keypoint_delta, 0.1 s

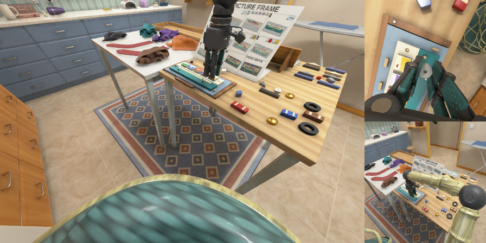R 123 233 487, 1 100 -1, -68 0 -74, 21. Base. Camera 1135, 0 74 67, 100 0 0

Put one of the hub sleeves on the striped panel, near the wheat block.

R477507510484500485512500516 B500500500
